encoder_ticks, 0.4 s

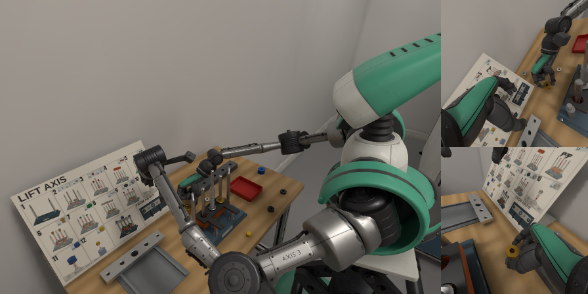R joints 66 14 -66 67 67 -46 26, 596 95 797, -22 44 -87, 90 43 -1, 18, tips 15 24 125, 16 70 126, 6 44 74, -10 40 66, -21 39 60. L joints 71 47 -43 87 79 -77 -17, 604 219 964, 0 -1 -100, -71 71 0, 66, tips 16 -6 124, 24 -87 125, 7 -88 125, -10 -40 66, -22 -40 59. Torso joints 213. Base. Camera 160 678 1498, 39 -77 -51, -89 -46 1
2799,2210,1297,2814,2816,1528,2339,18,15,24,125,16,70,126,6,44,74,-10,40,66,-21,39,60,2852,2583,1557,3035,2946,1174,1859,66,16,-6,124,24,-87,125,7,-88,125,-10,-40,66,-22,-40,59,213,0,0,2048

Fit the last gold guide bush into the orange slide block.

2800,2211,1297,2815,2815,1528,2340,0,16,37,122,16,58,123,6,44,71,-10,40,63,-21,39,57,2852,2583,1557,3035,2946,1174,1859,66,15,-7,125,24,-88,125,7,-88,125,-10,-40,65,-21,-39,58,213,0,0,2048
